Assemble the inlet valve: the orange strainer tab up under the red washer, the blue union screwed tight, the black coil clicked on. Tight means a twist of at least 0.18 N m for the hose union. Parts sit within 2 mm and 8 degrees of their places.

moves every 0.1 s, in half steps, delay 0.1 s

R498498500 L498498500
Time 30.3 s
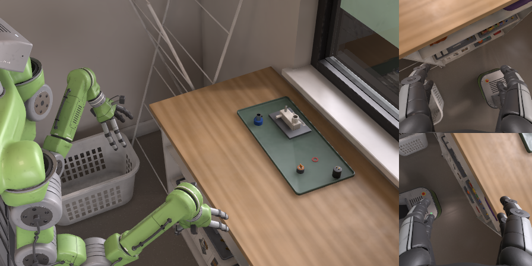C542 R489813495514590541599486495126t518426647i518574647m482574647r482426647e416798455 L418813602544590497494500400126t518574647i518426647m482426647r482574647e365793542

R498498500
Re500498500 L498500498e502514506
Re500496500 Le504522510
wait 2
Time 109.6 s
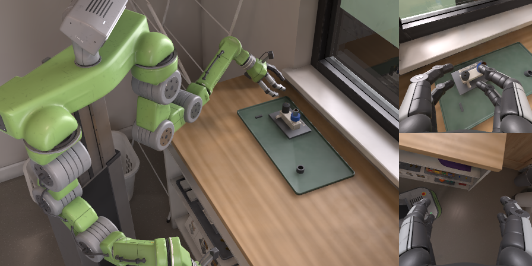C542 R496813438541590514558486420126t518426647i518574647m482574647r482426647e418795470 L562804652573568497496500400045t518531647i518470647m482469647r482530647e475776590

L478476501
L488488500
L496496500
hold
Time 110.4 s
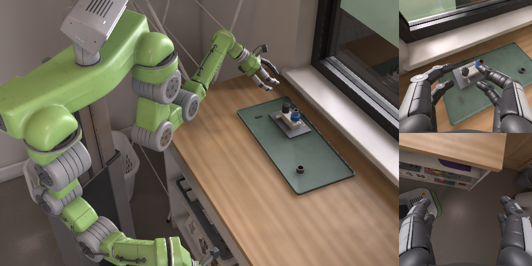C542 R496813438541590514558486420126t518426647i518574647m482574647r482426647e418795470 L557798652573569497496500400045t518531647i518470647m482469647r482530647e473774590

hold
hold
hold
hold
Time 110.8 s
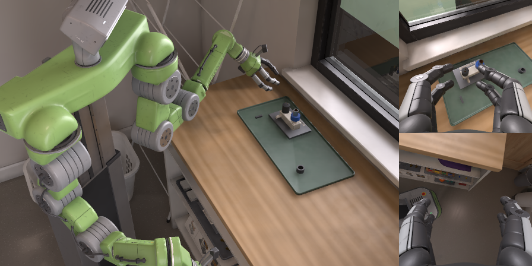C542 R496813438541590514558486420126t518426647i518574647m482574647r482426647e418795470 L557798652573569497496500400045t518531647i518470647m482469647r482530647e473774590

hold
hold
hold
hold
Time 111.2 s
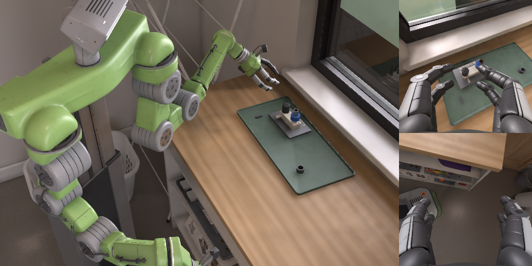C542 R496813438541590514558486420126t518426647i518574647m482574647r482426647e418795470 L557798652573569497496500400045t518531647i518470647m482469647r482530647e473774590

done
